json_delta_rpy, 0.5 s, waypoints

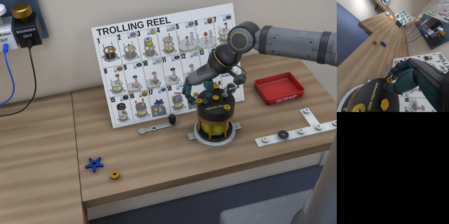R 491 136 963, 0 -2 -100, 31 95 -1, 19, tips 14 24 105, 21 56 105, 6 55 105. Base. Camera -220 350 1658, 70 -13 -70, -23 -97 -6

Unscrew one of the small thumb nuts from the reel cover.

{"arm": {"position": {"x": -2.4, "y": 1.1, "z": -1.6}, "rotation": {"roll": 0.4, "pitch": 0.3, "yaw": -65.9}, "grip": 0.27, "thumb": {"thumb_x": -0.9, "thumb_y": -2.4, "thumb_z": 0.0}, "index": {"index_x": 0.0, "index_y": 0.6, "index_z": 0.0}, "middle": {"middle_x": -0.1, "middle_y": 0.5, "middle_z": 0.0}}, "base": {"forward": 0.0, "left": -0.2, "turn_left": 0.0}}
